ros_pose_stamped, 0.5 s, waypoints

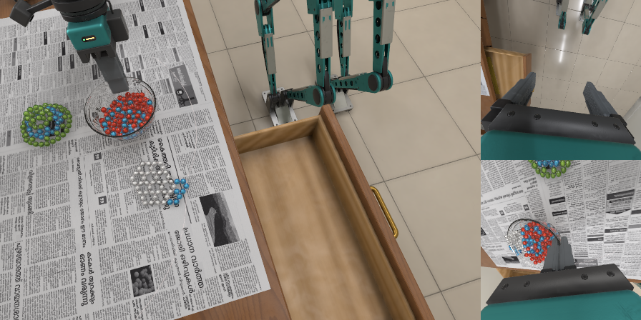R 364 -652 817, 27 0 -96, -96 2 -27, 5. L 402 -80 1053, 0 0 -100, 0 100 0, 94. Camera 753 -544 1253, -40 11 -91, 28 96 0
right_pose: {position: {x: 0.3640, y: -0.6518, z: 0.8169}, orientation: {x: -0.694, y: 0.707, z: -0.096, w: 0.098}}
right_gripper: {position: 0.0045}
left_pose: {position: {x: 0.4021, y: -0.0798, z: 1.0532}, orientation: {x: 0.000, y: -1.000, z: 0.000, w: 0.000}}
left_gripper: {position: 0.0940}

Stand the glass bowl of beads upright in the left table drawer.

right_pose: {position: {x: 0.3852, y: -0.6185, z: 0.8210}, orientation: {x: -0.694, y: 0.706, z: -0.100, w: 0.098}}
right_gripper: {position: 0.0003}
left_pose: {position: {x: 0.4019, y: -0.0795, z: 1.0533}, orientation: {x: 0.000, y: -1.000, z: 0.000, w: 0.000}}
